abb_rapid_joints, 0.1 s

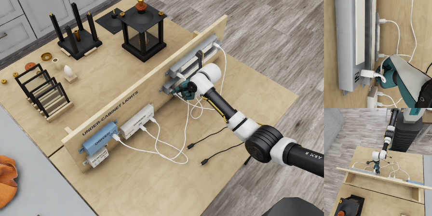R joints 48 7 56 11 -76 121, 708 -269 136, 68 55 -49, -10 -59 -80, 0, tips 9 43 122, 16 63 126, 6 45 64, -10 42 57, -22 41 51. Torso joints 428. Base. Camera 244 298 1058, 39 -41 -82, -73 -68 0
MoveAbsJ [48.3,6.6,56.3,11.3,-76.0,121.3], vmax, fine, tool0;
g_MoveTo 0.0;
Set_thumb [9.2,42.8,121.9];
Set_index [16.0,63.3,126.5];
Set_middle [6.4,45.1,64.2];
Set_ring [-9.9,41.9,57.0];
Set_little [-21.8,41.1,51.5];
Set_torso [427.9];
Set_base [0.0,0.0,0.0];

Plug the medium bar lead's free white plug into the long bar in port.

MoveAbsJ [48.4,6.7,56.2,11.9,-75.9,120.8], vmax, fine, tool0;
g_MoveTo 9.5;
Set_thumb [15.2,27.1,124.4];
Set_index [14.9,65.8,125.4];
Set_middle [6.5,44.1,71.2];
Set_ring [-9.9,40.5,63.5];
Set_little [-21.2,39.6,57.6];
Set_base [-0.1,-0.1,0.0];
